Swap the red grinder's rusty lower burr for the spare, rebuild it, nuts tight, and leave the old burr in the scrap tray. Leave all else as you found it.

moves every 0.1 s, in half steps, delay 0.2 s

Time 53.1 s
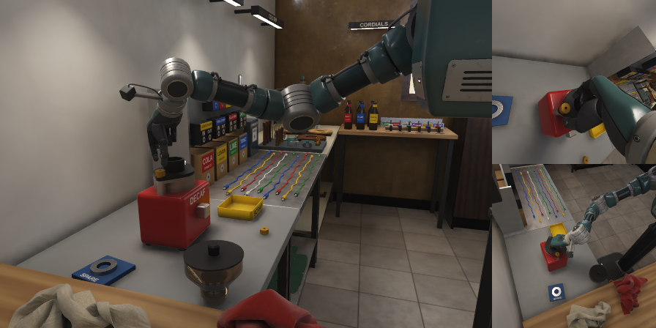C514 R445551465500600500448500585030t515515624i515578626m506543574r490540566l479539559e534520474

R500542500t500505500i500495500
R498530499502500501500t500505500i500495500
R501518496i500495500
Rt500504500i500494500
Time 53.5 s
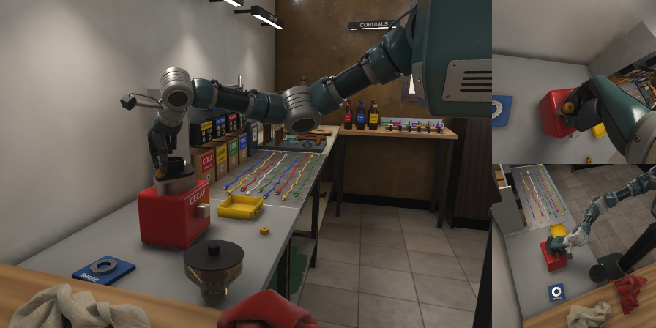C514 R445557465500600500449500586024t515520625i515574626m506543574r490540566l479539559e535522474

Rt500505500i500494500
Ri500494500
Rt500505500i500494500
Rt499505500i499499500
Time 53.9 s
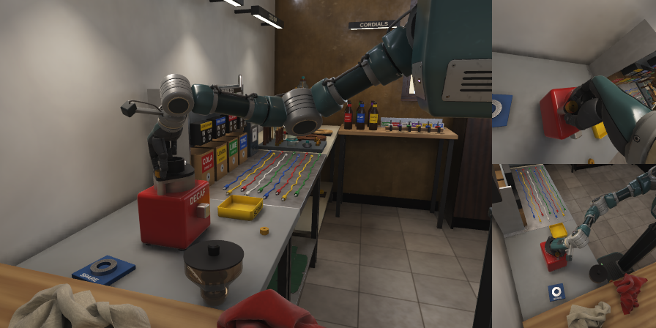C514 R445560465500600500449500586014t515526625i516567626m506543574r490540566l479539559e535523474

Rt500504499i500495499
Rt501510497i502489496m500500498r500500498l500500498
Rt502515495i503482494m500500497r500500497l501500497
Rt502517495i503481494
Rm500500497r500500497l501501497
Rm500500497r500500497
